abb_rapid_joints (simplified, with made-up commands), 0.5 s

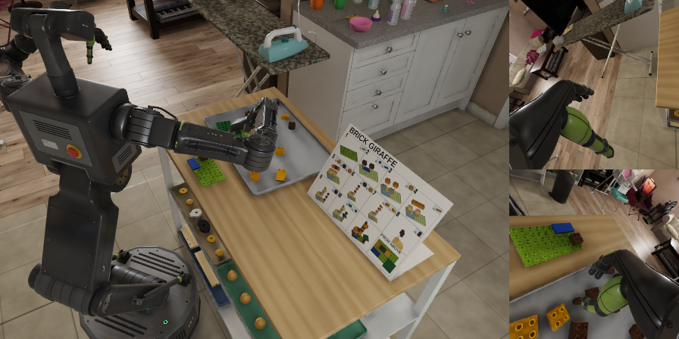R joints 46 69 -57 91 111 -68 -73, 423 -332 77, 0 0 -100, 14 99 0, 42, tips 15 18 124, 24 75 126, 7 75 126, -10 41 65, -21 39 60. L joints 74 59 -42 122 69 -102 50, 444 259 335, 0 0 -100, -100 0 0, 96, tips 15 12 123, 21 -106 124, 4 -106 125, -13 -107 122, -28 -104 102. Torso joints 442. Base. Camera -666 -819 1070, 68 27 -69, 36 -93 0
T_ROB_R: MoveAbsJ [46.2,69.3,-56.7,91.1,110.7,-67.6,-72.9], v10, fine, tool0;
T_ROB_R: g_MoveTo 42.4;
T_ROB_R: Set_thumb [15.1,18.0,124.4];
T_ROB_R: Set_index [24.0,75.4,125.6];
T_ROB_R: Set_middle [6.8,75.4,125.7];
T_ROB_R: Set_ring [-9.8,40.8,65.5];
T_ROB_R: Set_little [-21.2,39.3,59.6];
T_ROB_L: MoveAbsJ [74.3,58.7,-42.0,122.2,68.9,-102.5,50.2], v10, fine, tool0;
T_ROB_L: g_MoveTo 96.0;
T_ROB_L: Set_thumb [15.0,12.0,123.1];
T_ROB_L: Set_index [21.1,-105.6,124.2];
T_ROB_L: Set_middle [4.0,-106.2,125.3];
T_ROB_L: Set_ring [-12.6,-106.9,121.5];
T_ROB_L: Set_little [-28.2,-104.4,102.2];
Set_torso [441.7];
Set_base [0.0,0.0,0.0];

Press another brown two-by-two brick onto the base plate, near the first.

T_ROB_R: MoveAbsJ [53.2,59.0,-56.1,62.3,109.5,-89.8,-101.8], v300, fine, tool0;
T_ROB_R: Set_thumb [15.1,17.8,124.4];
T_ROB_R: Set_index [24.1,75.5,125.6];
T_ROB_R: Set_middle [6.7,75.6,125.7];
T_ROB_R: Set_ring [-9.8,40.2,66.1];
T_ROB_R: Set_little [-20.9,39.3,59.7];
T_ROB_L: MoveAbsJ [74.3,58.8,-41.9,122.4,69.0,-102.5,50.3], v10, fine, tool0;
Set_base [0.1,0.0,0.0];
